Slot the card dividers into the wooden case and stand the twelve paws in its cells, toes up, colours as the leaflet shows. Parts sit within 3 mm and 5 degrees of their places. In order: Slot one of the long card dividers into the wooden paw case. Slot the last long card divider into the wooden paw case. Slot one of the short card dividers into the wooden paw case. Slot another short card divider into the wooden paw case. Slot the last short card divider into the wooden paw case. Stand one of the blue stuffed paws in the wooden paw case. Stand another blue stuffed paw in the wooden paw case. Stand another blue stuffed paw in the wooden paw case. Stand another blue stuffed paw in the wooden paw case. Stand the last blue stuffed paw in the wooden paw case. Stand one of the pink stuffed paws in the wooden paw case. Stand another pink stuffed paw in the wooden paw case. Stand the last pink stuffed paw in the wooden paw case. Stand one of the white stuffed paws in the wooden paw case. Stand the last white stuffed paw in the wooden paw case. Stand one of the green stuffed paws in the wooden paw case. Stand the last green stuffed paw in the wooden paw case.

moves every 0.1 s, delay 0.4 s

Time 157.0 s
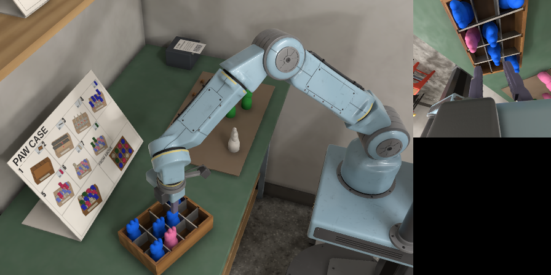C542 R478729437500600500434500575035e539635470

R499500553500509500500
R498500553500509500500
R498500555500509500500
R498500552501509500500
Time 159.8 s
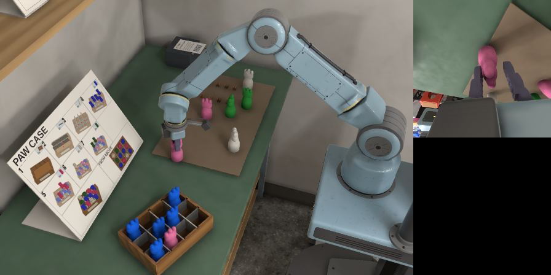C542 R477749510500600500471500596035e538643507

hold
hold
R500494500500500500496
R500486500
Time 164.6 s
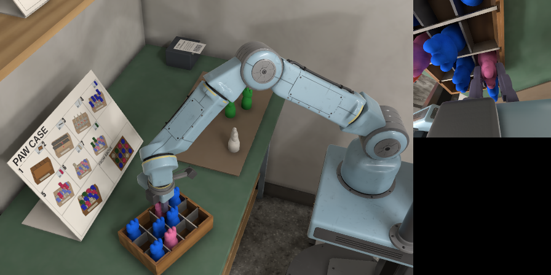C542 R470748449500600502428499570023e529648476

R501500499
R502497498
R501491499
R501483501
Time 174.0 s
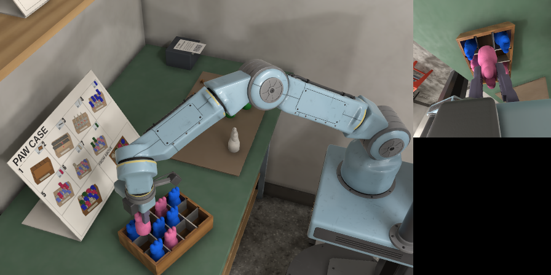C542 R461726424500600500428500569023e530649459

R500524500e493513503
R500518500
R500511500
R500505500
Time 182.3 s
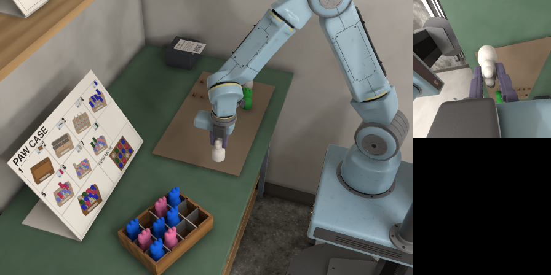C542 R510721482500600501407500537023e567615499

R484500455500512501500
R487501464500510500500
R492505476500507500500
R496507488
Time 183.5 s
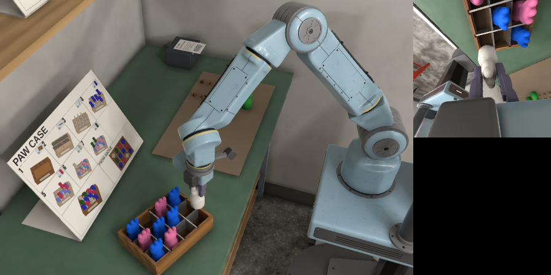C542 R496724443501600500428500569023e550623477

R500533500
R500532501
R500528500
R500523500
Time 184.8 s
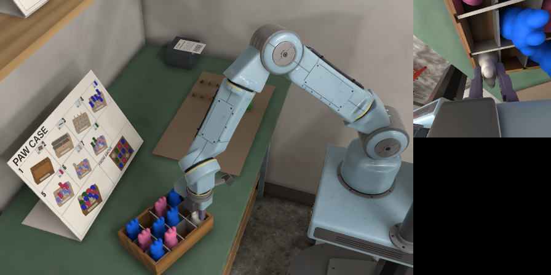C542 R495748443501600501428500569023e538635474

R500499500
R501498499
R502495499
R501489499
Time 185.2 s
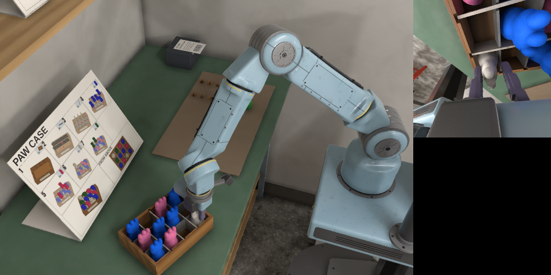C542 R495748443502600501428501569032e538635474

R501479502500501500500
R502468506500502500500
R505467517500504500503
R508477533500507500500e520481523
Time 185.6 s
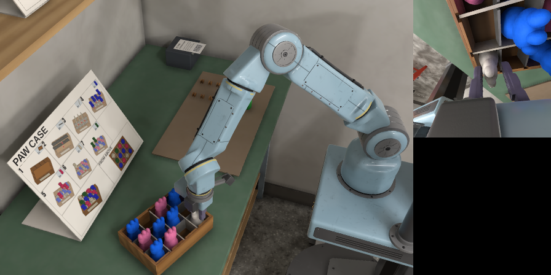C542 R496747442502600501428501569032e538635474

R510489545500510500500e518486527
R512497551500512500500
R514500553500512500500
R514500554500512500500
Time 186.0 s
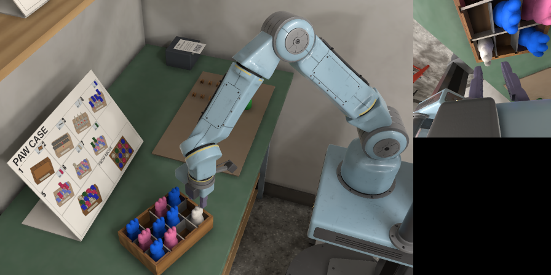C542 R497735446501600501430500571032e545627477

R513500553500512500500
R513500553500512500500
R513500554500512500500
R513500554500513500500
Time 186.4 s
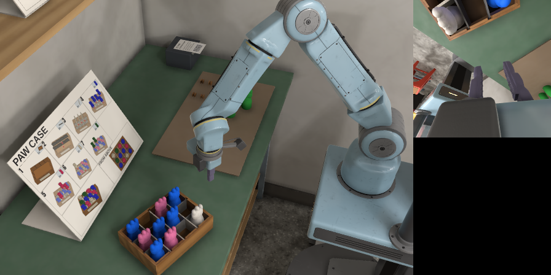C542 R503733467501600500443500582035e553622488

R513500554500513500500
R513500553500512500500
R514500555500512500500
R513500553500512500500
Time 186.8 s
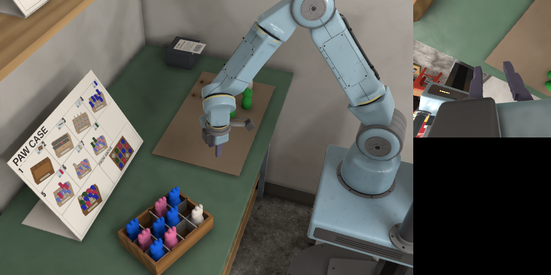C542 R509732490501600500459501591035e560619499

R513500553500512500500
R514500555501513500500
R514500554500513500500
R513500553500512500500
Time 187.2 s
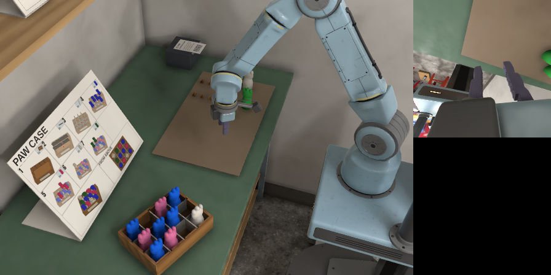C542 R515732514501600499477501597035e567618509

R513500554500512500500e511508526
R513500553500512500500e510509526
R513500553501512500500e509510523
R513500554501512500500
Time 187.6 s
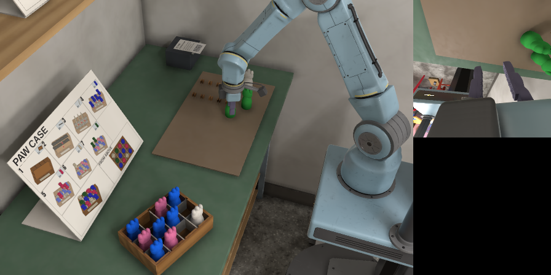C542 R522732537500600499496501600035e572620519

R514500554500513500500
R513500553500513500500
R513500554500512500500
R513500553500512500500
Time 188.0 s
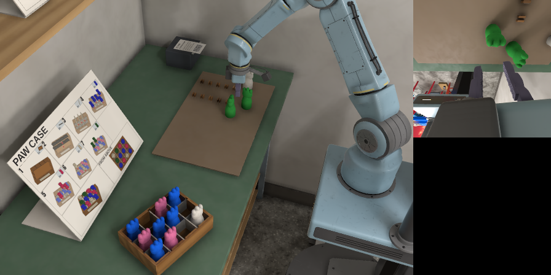C542 R528732560500600499514501599035e576624530

R513501550501512500500
R511503544501510500500
R507506531500507500500
R504511517500504500500
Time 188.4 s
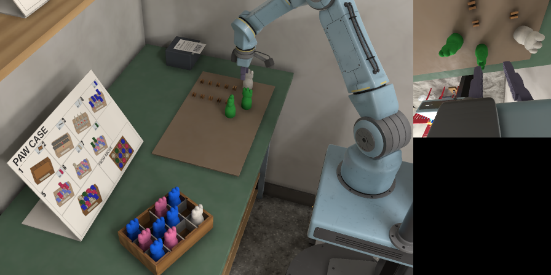C542 R534732584500600499533501595035e579630540

R501510505
R500505500
R500501500
hold
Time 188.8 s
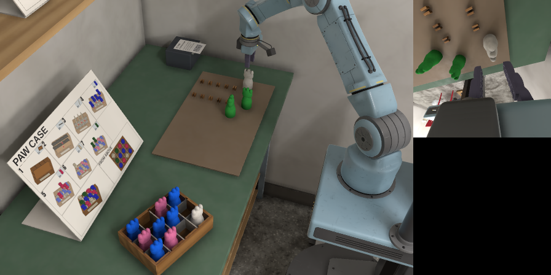C542 R540734603500600499547501588035e581639548

hold
R499504499
R499510499
R499518499501501500500
R499522500
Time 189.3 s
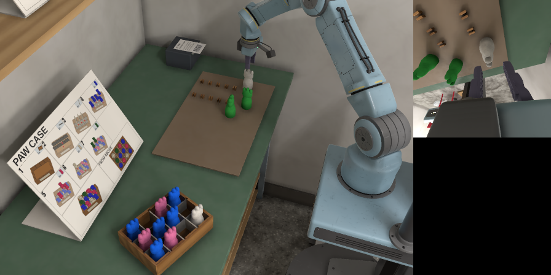C542 R540737604500600499548500588035e580641550

R500522500
R501518501
R501512501
R501505502
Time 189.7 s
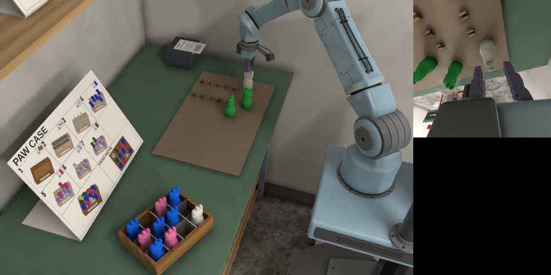C542 R540741604500600500548500588035e579642550

hold
hold
R500500500500500500485
hold
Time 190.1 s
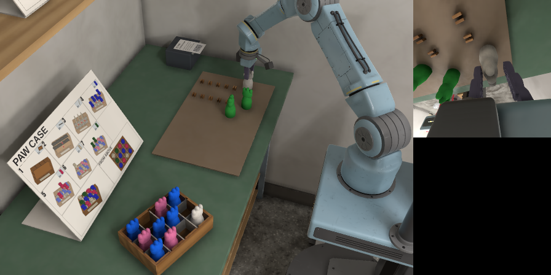C542 R540749604500600500548500588035e578647553

hold
hold
hold
R500500500500500500496
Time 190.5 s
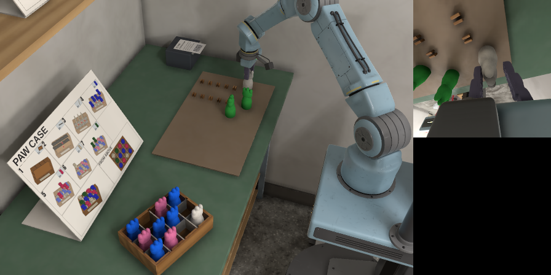C542 R540749604500600500548500588032e578647553

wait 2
R500494500
R500486500
R499472499
R498460496500499500500
R495454488500497500500
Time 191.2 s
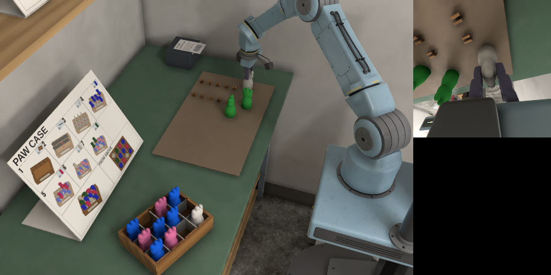C542 R540749604500600500548500588023e578647553

R491455479500495500500
R485464468500493500500
R481476458499490500500
R478489453499489500500e498483479
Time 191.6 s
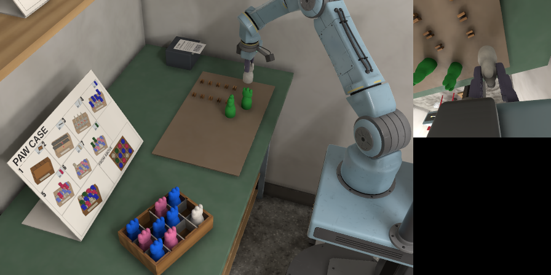C542 R539738604500600501548500588023e579641549

R478497452500489500500
R478500451500489500500
R477500449499489500500
R478500451500489500500
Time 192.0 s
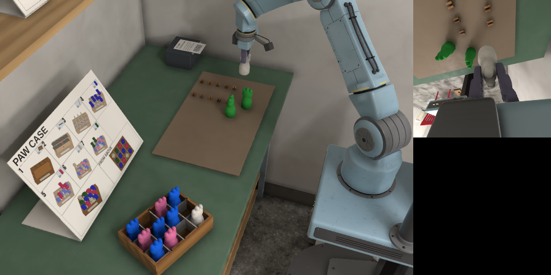C542 R533722591500600500538500592023e580629538

R478500451500489500500
R478500451500489500500
R477500451500489500500
R478500451499489500500
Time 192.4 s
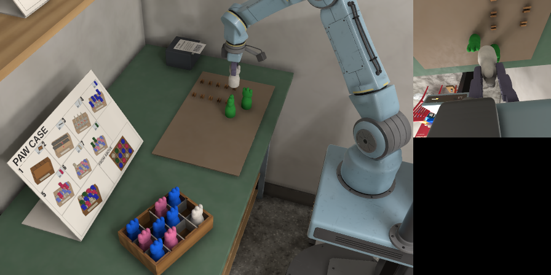C542 R523721569500600500522500597023e577624529

R478500450499488500500
R478500451500488500500
R477500450500489500500
R477500450500489500500
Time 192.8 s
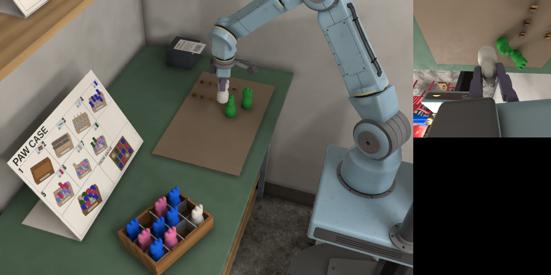C542 R513721548500600501505499600023e572621520

R478500451500489500500
R478500451500489500500
R478500451500489500500e483507486
R477500450500489500500e482508485
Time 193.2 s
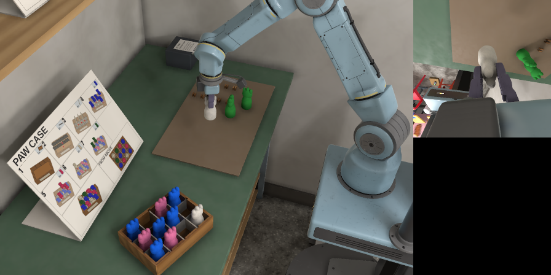C542 R502721526500600500488500599023e565620512

R477500451499489500500
R478500450499489500500
R478500451500489500500
R478500450500488500500
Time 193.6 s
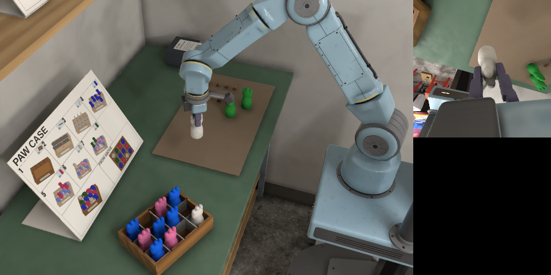C542 R492721505500600500471500596023e558622505

R478500451500488500500
R478500452500489501500
R478500451500489501500
R477500450500489500500
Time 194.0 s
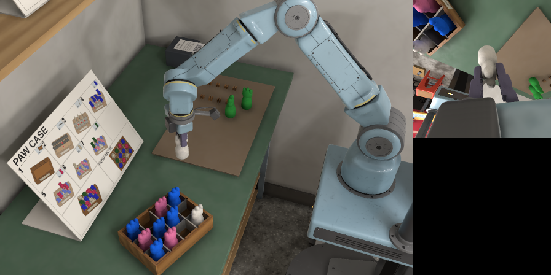C542 R482721484500600500456500590023e549627496

R478500452500489500500
R481500457500490500500
R484501463500492500500
R489506476500495500500
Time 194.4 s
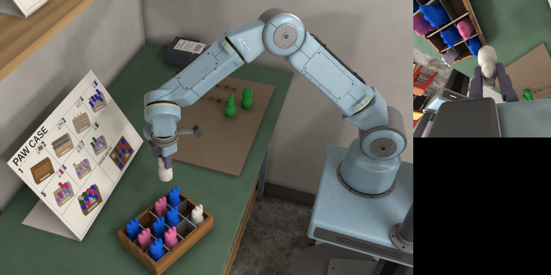C542 R473721465500600500442500582023e540633486

R495509489
R499506498
hold
R500500500
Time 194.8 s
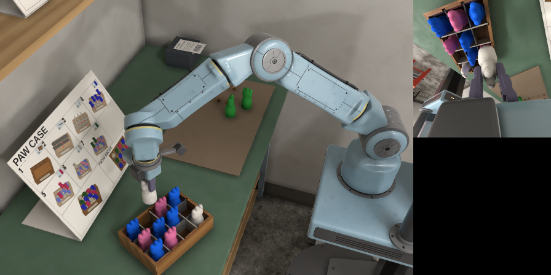C542 R463721443501600500429500570023e533642474

hold
R500501500
R500505499500499501500
R500512499
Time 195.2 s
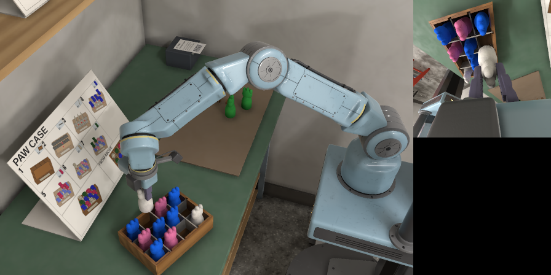C542 R461724441501600500428500569023e531645472

R500521499
R500528499501501500500
R500532500
R500532500e491516502
R500529501
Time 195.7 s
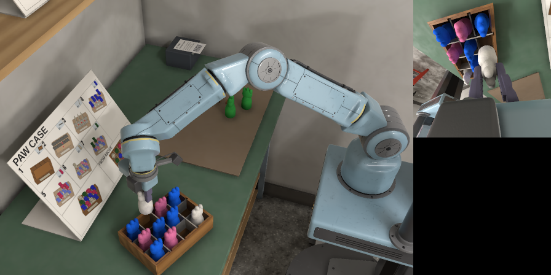C542 R461727440500600500427500569023e530646472

R500524500
R500517499
R500511500
R500506501
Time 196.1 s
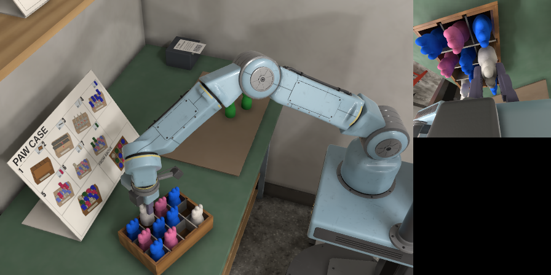C542 R461740440500600501428499569023e527652472

hold
R500501500
hold
R500501500500499500510
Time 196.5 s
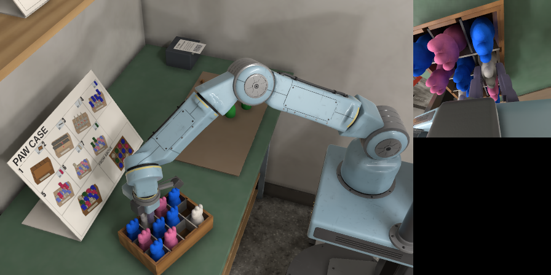C542 R461748440500600501428499569023e524656472

R500501500500499500509
R500501500500500500500
hold
hold
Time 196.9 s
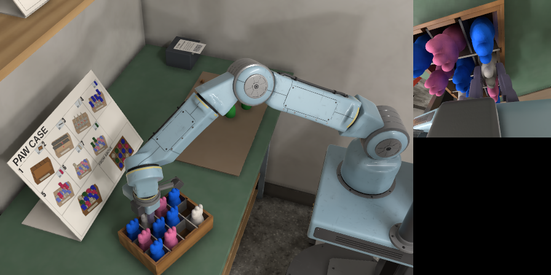C542 R461748440499600501428499569023e524656471

R501499499
R501497499
R501492499
R501485500
R502474504
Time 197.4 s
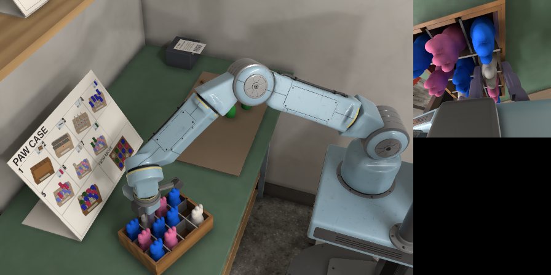C542 R461748440499600501428499569032e524656471

R505466509500499500503
R511472522500497500500
R517482536500496500500
R521493545500496499500
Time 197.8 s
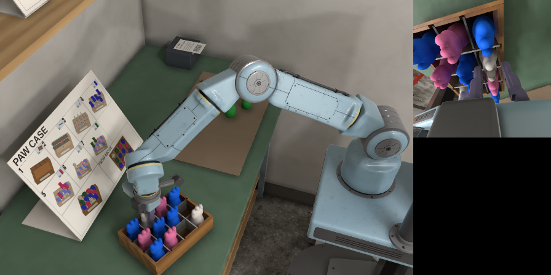C542 R462743440499600501428499569032e526654471

R523498549500495499500
R523500549500495500500
R524500550500495500500e519484536
R525500550500494500500
